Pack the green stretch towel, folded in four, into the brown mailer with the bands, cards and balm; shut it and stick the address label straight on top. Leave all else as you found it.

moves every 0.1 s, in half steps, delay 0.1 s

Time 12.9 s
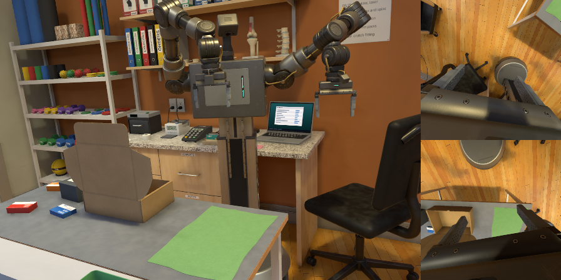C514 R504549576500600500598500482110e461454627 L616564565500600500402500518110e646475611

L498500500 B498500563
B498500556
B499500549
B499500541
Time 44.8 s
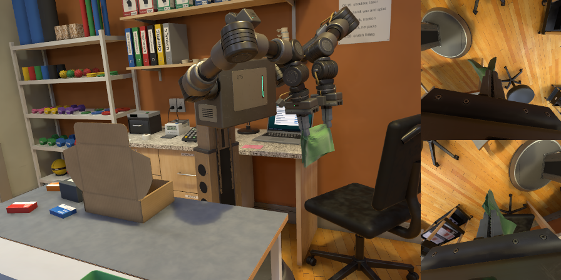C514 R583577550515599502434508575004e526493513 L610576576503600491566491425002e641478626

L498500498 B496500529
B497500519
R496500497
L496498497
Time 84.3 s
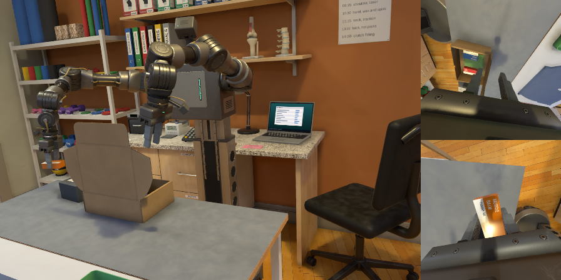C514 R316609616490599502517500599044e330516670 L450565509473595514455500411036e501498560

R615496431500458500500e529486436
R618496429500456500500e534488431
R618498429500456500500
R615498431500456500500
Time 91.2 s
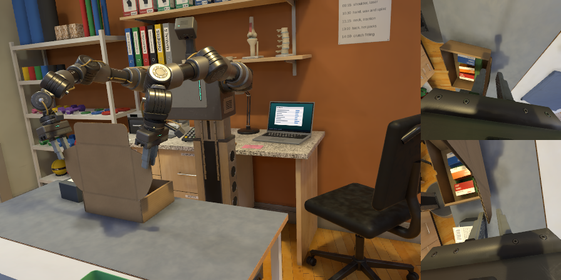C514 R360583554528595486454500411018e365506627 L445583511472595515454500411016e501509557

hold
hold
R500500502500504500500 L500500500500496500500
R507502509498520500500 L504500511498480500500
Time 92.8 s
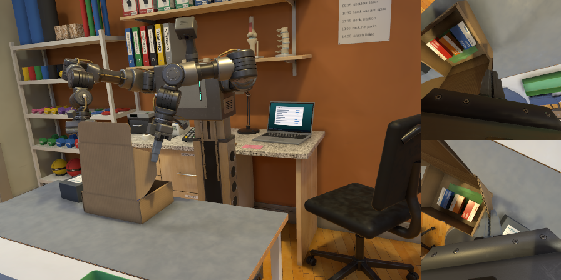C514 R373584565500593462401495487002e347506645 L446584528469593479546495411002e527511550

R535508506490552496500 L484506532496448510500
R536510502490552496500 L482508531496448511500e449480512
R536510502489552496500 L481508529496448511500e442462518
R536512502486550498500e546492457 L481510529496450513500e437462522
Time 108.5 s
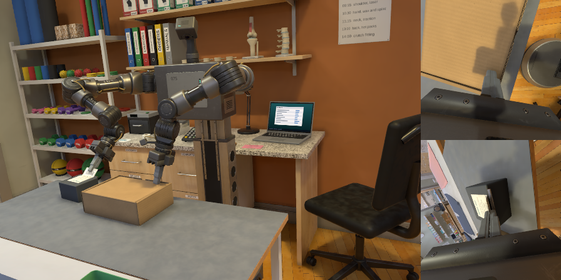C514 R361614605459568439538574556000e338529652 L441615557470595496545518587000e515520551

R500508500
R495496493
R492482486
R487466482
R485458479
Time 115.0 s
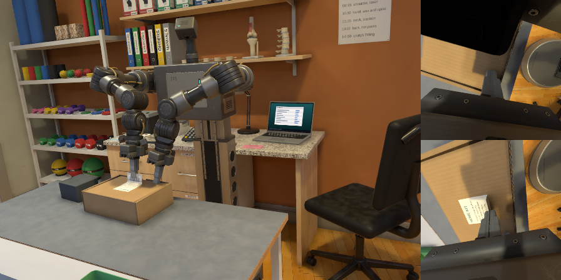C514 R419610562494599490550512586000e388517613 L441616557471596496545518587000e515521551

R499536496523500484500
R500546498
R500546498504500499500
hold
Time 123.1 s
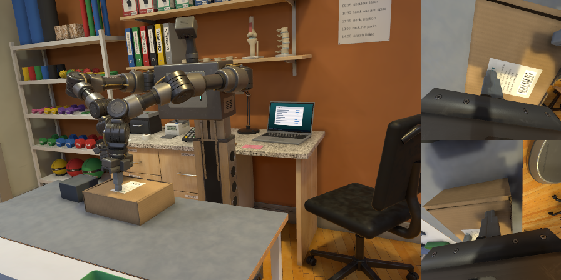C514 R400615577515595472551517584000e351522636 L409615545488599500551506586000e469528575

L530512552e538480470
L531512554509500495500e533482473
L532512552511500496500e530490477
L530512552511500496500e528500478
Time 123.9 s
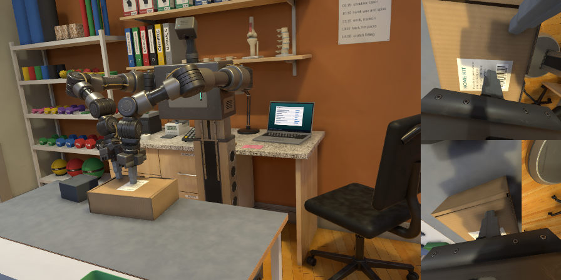C514 R400615578515595472551517584000e351521636 L419615562492599507552498586000e480522566

L501512508504500499500
hold
L501512506
R497490495 L505492505502502500500
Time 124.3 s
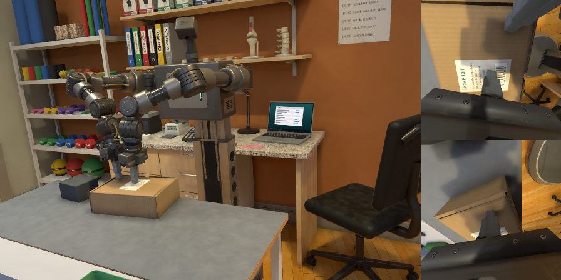C514 R400615578515595472551516585000e351521636 L420615563493599507551498586000e481522565

R492450499 L514456500500502502500
R485420514499498504510e490436523 L536424490495502503510
R480414535503494507500e489428529 L570416484491506505500
R477430551506492511520e488432532 L599430481489510504520
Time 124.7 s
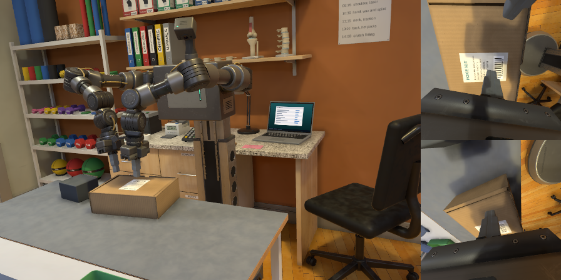C514 R398606579514595472550517585002e350516638 L424606562491600505553500585000e486516563

R472440554508490512500 L612440473489512504500
R468446555508488514510 L615446467491512505512e623446468
R466448557510488512500 L617446467491514505500
R467448559510490514510 L619444470489514504510
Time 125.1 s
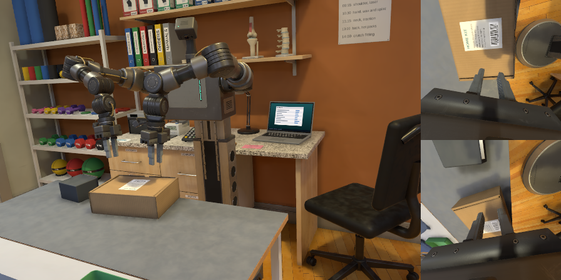C514 R392594589508597477542517589030e347503645 L445594557488599498559508580029e508505556

R469446562508490514500 L619442472489514502500
R477458549506492511500 L593456478491510503500
R487478526 L551478488
hold
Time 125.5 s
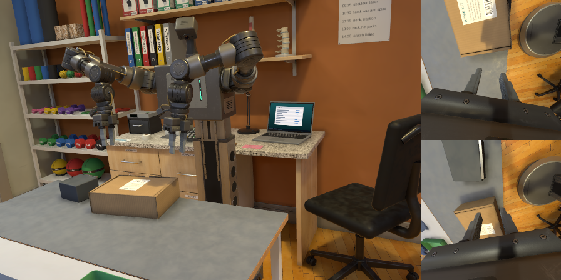C514 R387584600502598482536516592040e346494652 L466585552485599493565516575039e532497554

hold
hold
hold
hold
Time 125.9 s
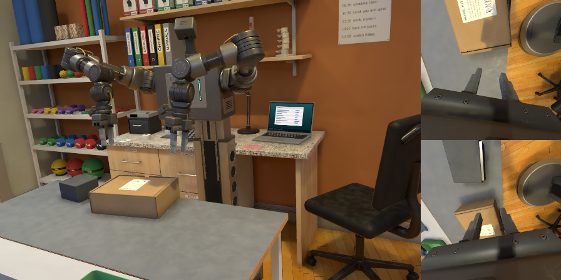C514 R386585600502599483536515592040e346494653 L466585552485599493565515574039e534497554

R504498501 L502498502
R504498501 L501498504
hold
R502500502
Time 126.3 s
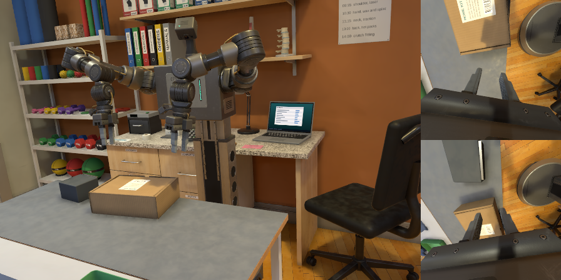C514 R387584600502599483536515592040e346493652 L466584553485599493565515575039e534497554

hold
hold
hold
L463522516501488496490e447504501
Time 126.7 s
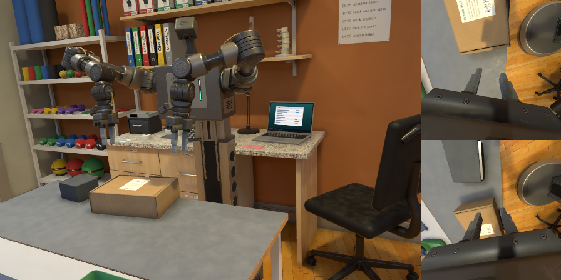C514 R387584600502599483536515592040e346493653 L466584553485599493565515574039e535497554

L426544532501476494479e396516502
L399558543501468492500e363532507
L395558543501468494472e365538515
L399558543501468494500e370542524
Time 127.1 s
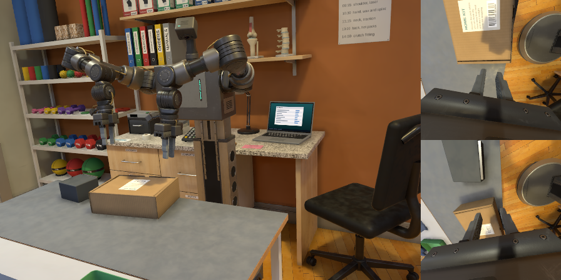C514 R387584600502599483536515592040e346493652 L453592558490599492553512584015e519500555

L403558542501468494491e373546533
L408560541503470494500e382552538
L408562537503474496500e389556544
L424564528500484498500
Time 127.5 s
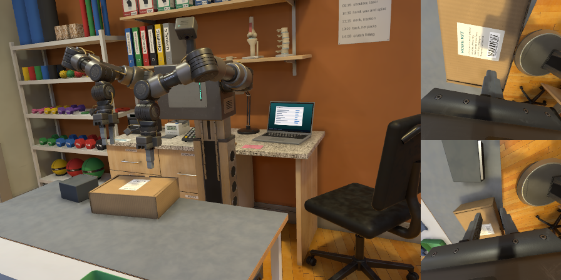C514 R387584600502599483536515592040e346493652 L434604566496600492535508593000e494508560

L442562516
L468552507
L488534500500500500500
L495518493504500499500
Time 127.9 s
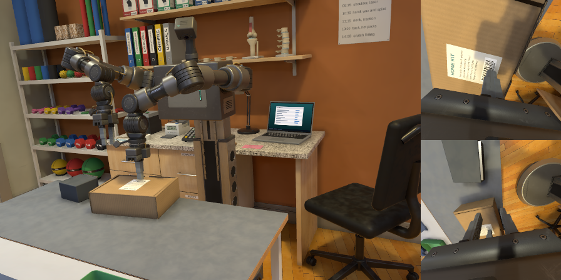C514 R387584600502599483536515592040e346493652 L424615569498600492531508595000e480518566

L494506485511500498500
L494506477515500496500
L492504474515500494500
L492506474513502494500
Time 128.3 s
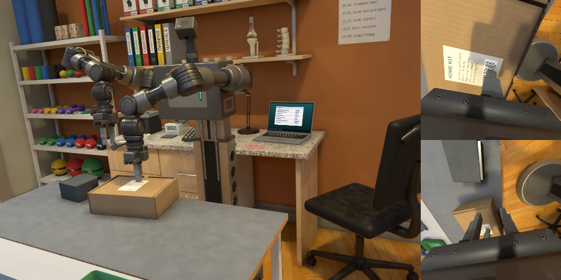C514 R387584600502598483536515592040e346493652 L422616566499600499530501595000e479521567

L492504476513502494500
L495504483509500497500
hold
hold
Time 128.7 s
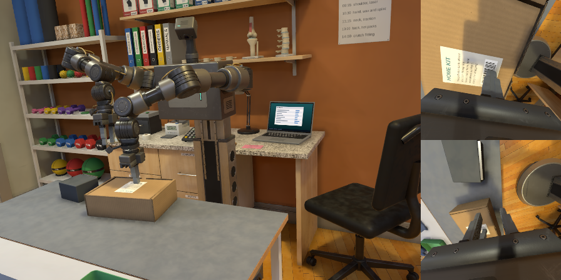C514 R387584600502599483536515592040e346493652 L421616563502600507531493595000e476523569

hold
L499496494491500503500
L498488489483500505500
L495490481485500506500
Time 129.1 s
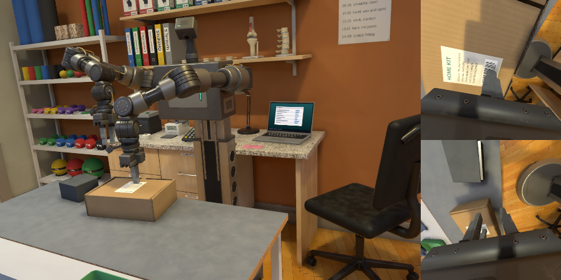C514 R387584600502599483536515592040e346493652 L421615563501600504531496595000e476522569

L492496476
L493508481
L496516489
L498514498
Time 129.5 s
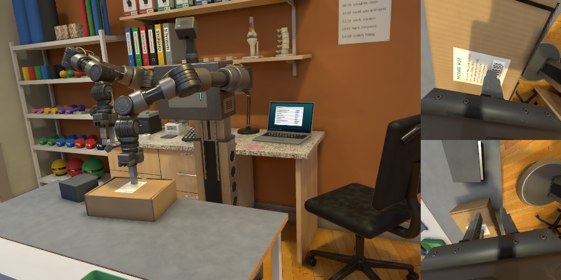C514 R387584600502599483536515592040e346493652 L420615559500600499531501595000e476521569

hold
hold
hold
L510466500
L524426502500502500510e533440483
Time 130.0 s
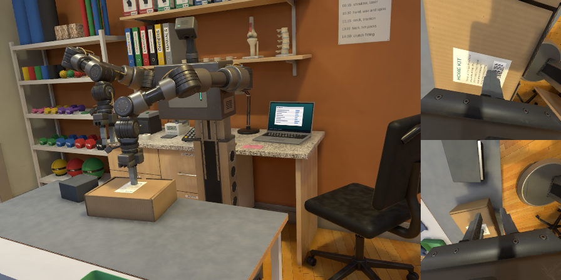C514 R387584600502599483536515592040e346493652 L420616559499600499531502595000e476522569

L559408502495508503500e574418462
L596424506495514505518e608426448
L623438505493518507500e634436442
L631444504495520507510e640444451
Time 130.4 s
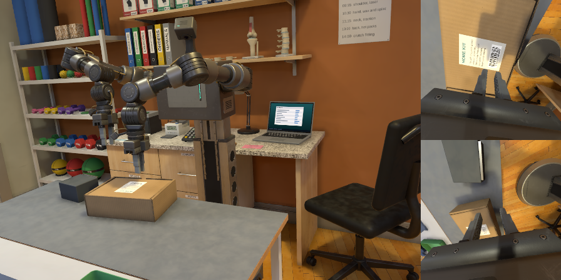C514 R387584600502599483536515592040e346493652 L429602559498600496535504594020e488510563

L631446506493520507500
L630446508493520507510
L630444508493520507500
L625448507495518505500
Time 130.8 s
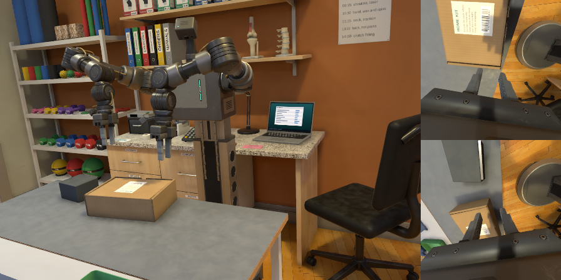C514 R387584600502599483536515592040e346494653 L454591561491599491547512588040e516500555

L583466504497512504500
L538486503
hold
hold
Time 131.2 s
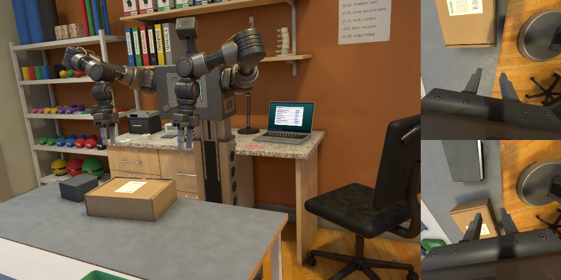C514 R388584600502599483536515592040e346494653 L471584562487599490553516583040e535496555

hold
hold
hold
L502500498
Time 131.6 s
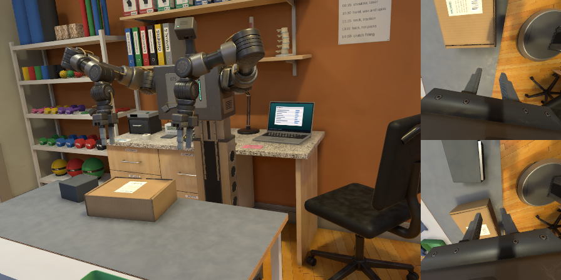C514 R387584600502599483536515592040e346493653 L471584562488599490553515583040e535496555

hold
hold
hold
hold
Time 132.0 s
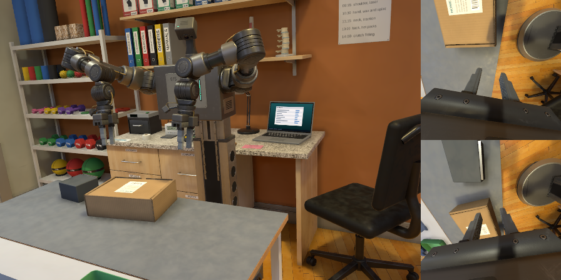C514 R387584600502599483536515592040e346493653 L471584562488599490553515583040e535496555

hold
hold
hold
hold
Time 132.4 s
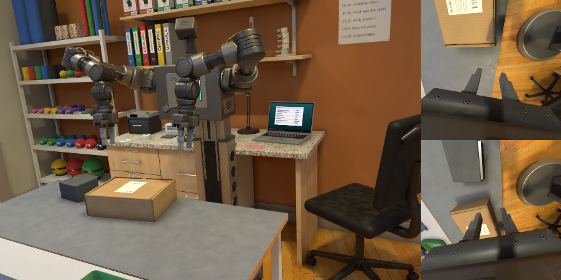C514 R387584600502599483536515592040e346493653 L471584562488599490553515583040e535496555

hold
hold
hold
hold
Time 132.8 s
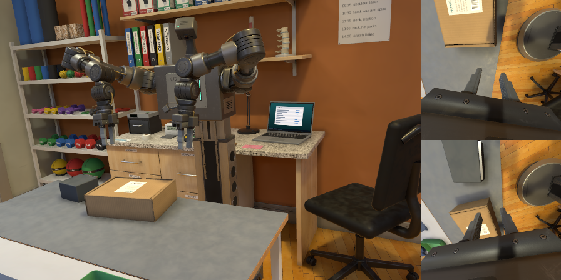C514 R387584600502599483536515592040e346493653 L471584562488599490553515583040e535496555

hold
hold
hold
hold
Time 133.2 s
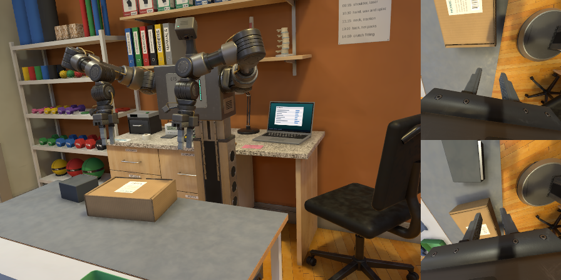C514 R387584600502599483536515592040e346493653 L471584562488599490553515583040e535496555

done
